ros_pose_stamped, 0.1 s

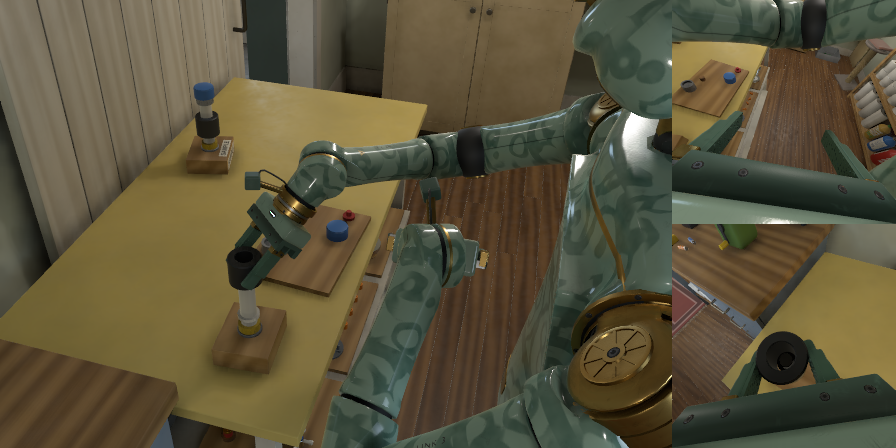R 582 -84 179, 47 52 -71, 74 -67 1, 55. L 280 -146 260, 5 -81 -58, -100 -7 0, 110. Base. Camera 183 651 894, 25 -76 -60, -95 -32 2
right_pose: {position: {x: 0.5818, y: -0.0843, z: 0.1793}, orientation: {x: -0.845, y: -0.378, z: -0.348, w: 0.150}}
right_gripper: {position: 0.0548}
left_pose: {position: {x: 0.2797, y: -0.1461, z: 0.2601}, orientation: {x: 0.650, y: -0.607, z: 0.335, w: 0.313}}
left_gripper: {position: 0.1100}
base: {forward: 0.0000, left: 0.0000, turn_left: 0.000}

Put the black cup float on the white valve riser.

right_pose: {position: {x: 0.5810, y: -0.0848, z: 0.1678}, orientation: {x: -0.845, y: -0.377, z: -0.347, w: 0.151}}
right_gripper: {position: 0.0447}
left_pose: {position: {x: 0.2794, y: -0.1460, z: 0.2602}, orientation: {x: 0.650, y: -0.607, z: 0.335, w: 0.313}}
base: {forward: 0.0000, left: 0.0001, turn_left: 0.000}
